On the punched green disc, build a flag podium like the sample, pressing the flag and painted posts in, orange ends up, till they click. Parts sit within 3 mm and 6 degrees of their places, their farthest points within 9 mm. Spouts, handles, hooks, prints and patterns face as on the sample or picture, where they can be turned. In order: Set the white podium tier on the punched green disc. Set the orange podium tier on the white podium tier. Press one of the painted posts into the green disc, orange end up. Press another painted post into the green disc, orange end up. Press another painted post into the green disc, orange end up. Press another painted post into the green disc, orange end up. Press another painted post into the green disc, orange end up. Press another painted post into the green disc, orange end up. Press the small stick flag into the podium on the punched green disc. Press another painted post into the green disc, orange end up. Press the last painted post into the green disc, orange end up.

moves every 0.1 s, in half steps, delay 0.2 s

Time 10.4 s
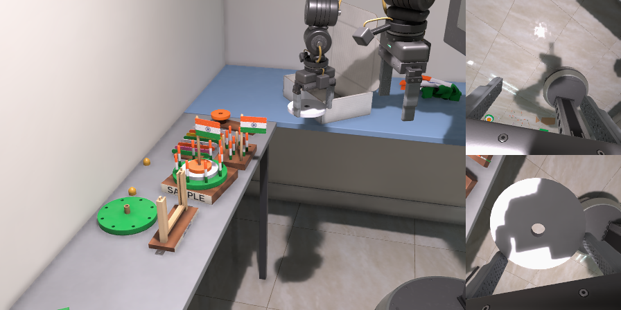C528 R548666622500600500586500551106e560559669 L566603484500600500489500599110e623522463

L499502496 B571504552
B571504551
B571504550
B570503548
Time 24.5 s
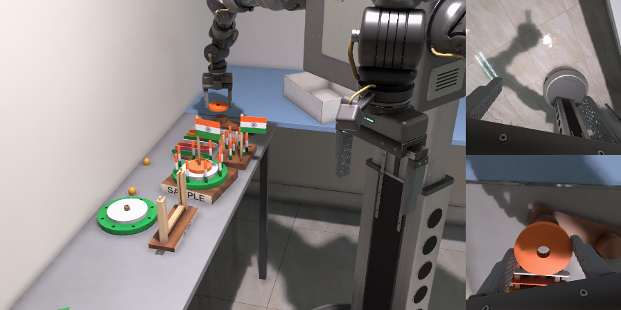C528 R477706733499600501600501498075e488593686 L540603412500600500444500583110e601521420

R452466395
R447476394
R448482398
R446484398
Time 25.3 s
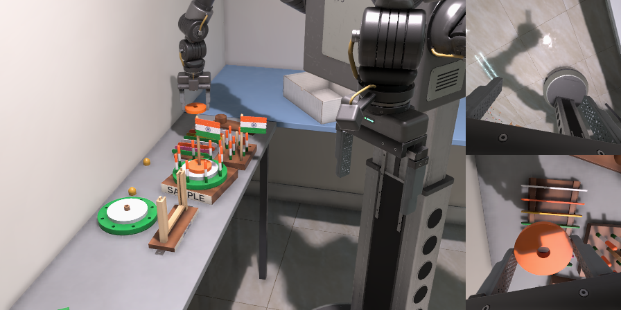C528 R458693693500600501600500498075e488568688 L540603412500600500444500583110e601522420

R450490395
R449492394
R449492394
R451492393
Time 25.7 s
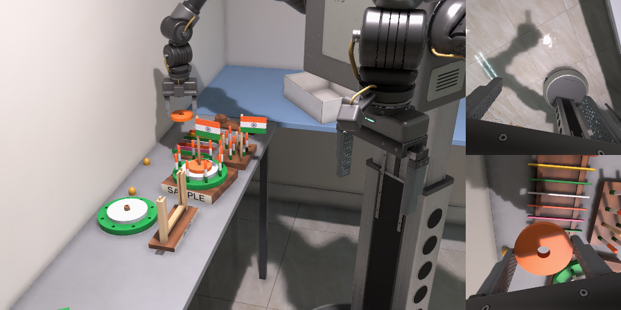C528 R448690671500600501600500498075e484572686 L540603412500600500444500583110e601522420

R453494393
R455496392
R457498392
R457500392498498500500
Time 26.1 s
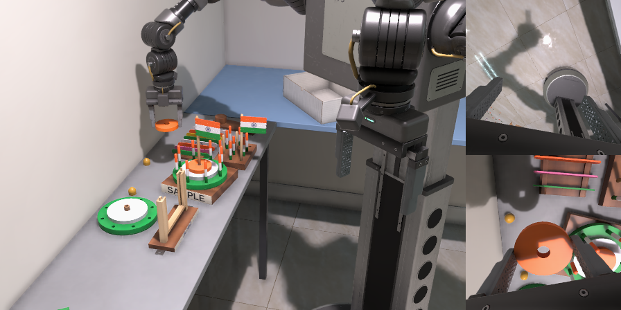C528 R438688649500600500600500498075e476583679 L540603412500600500444500583110e601522420

R459502390e448540430
R461504391500500500500
R465506389
R469512388
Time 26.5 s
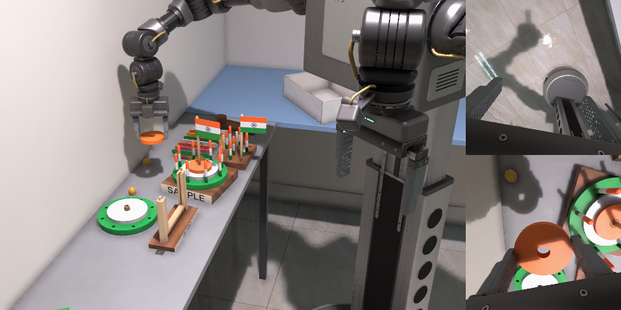C528 R429688627500600499600500498075e466593667 L540603412500600500444500583110e601522420

R469518388e453526401
R469526392e458522398
R470536396
R476554405
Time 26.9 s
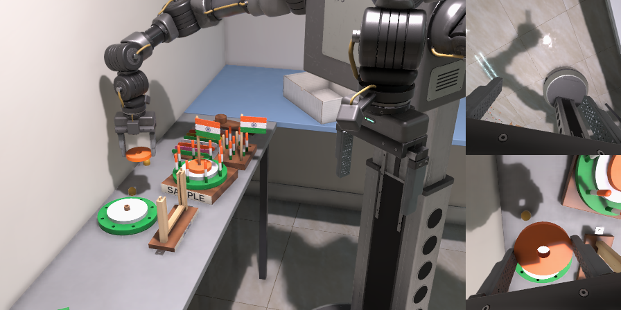C528 R422691603500600500600500498075e456600647 L540603412500600500444500583110e601522420

R481568420
R486578448
R492574471
R498556490
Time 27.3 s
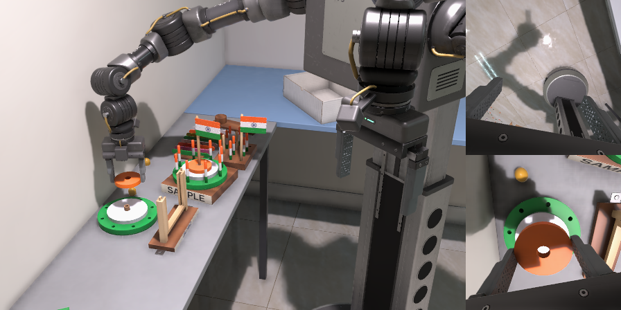C528 R416701583500600500600499498075e451607625 L540603412500600500444500583110e601521420

R500534498
R499514504
R500504502
hold
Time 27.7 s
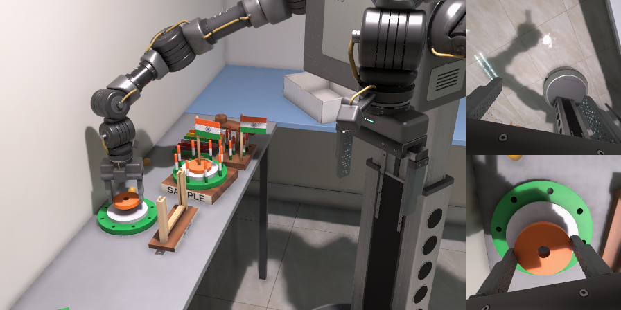C528 R415713579500600500600500498075e452614616 L540603412500600500444500583110e601521420

R500500500
hold
R498506500
R498510500
R498512500
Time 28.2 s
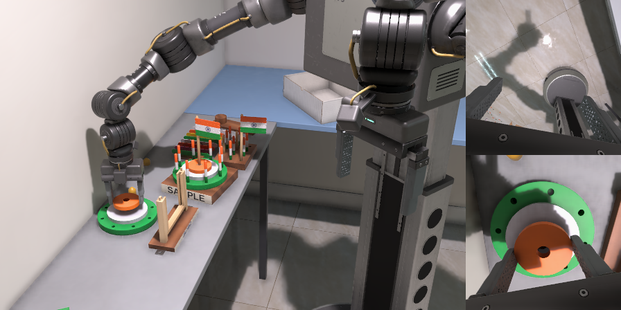C528 R415714579500600500600500498075e452614616 L540603412500600500444500583110e601522420

R500510500
R500508500
R500508500
R500508500
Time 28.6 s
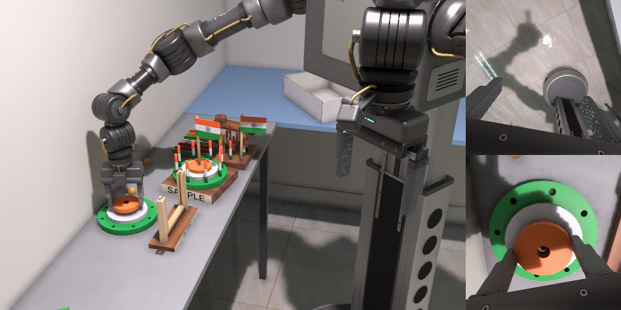C528 R415716579500600500600500498075e453615615 L540603412500600500444500583110e601521420

R500508500
R500508500
R500510500
hold
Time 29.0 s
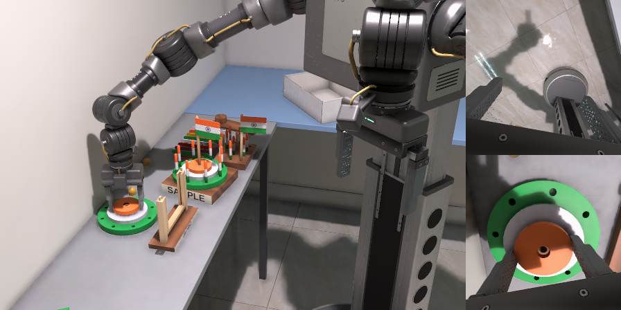C528 R415718579500600500600500498075e453616614 L540603412500600500444500583110e601521420

hold
B500500500
hold
hold
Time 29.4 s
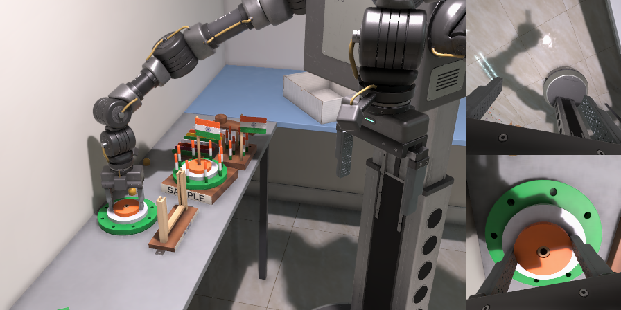C528 R415719579500600500600500498075e454617613 L540603412500600500444500583110e601521420

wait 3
R502500500500500500510
hold
hold
R500500502
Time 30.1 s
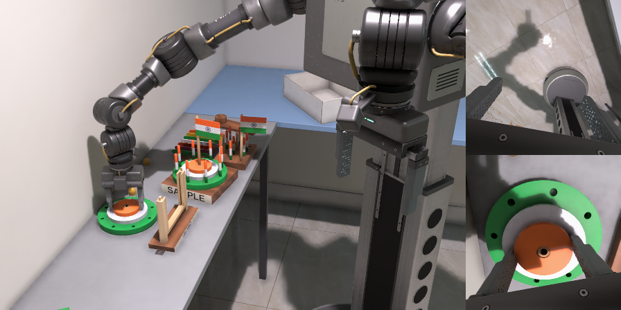C528 R415719579500600500600500498075e454617613 L540603412500600500444500583110e601521420

hold
hold
R500498500
R500490500
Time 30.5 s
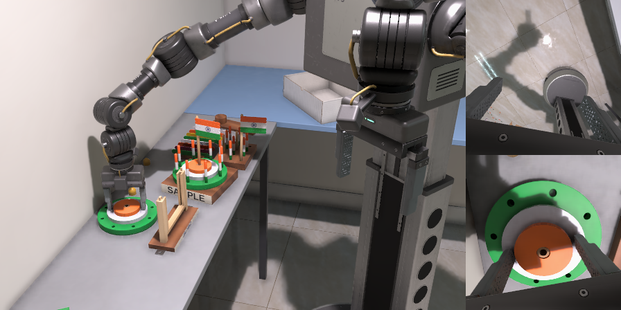C528 R415719580500600500600500498085e454617613 L540603412500600500444500583110e601521420

R500482500
R500468500
R500460500
R498464500
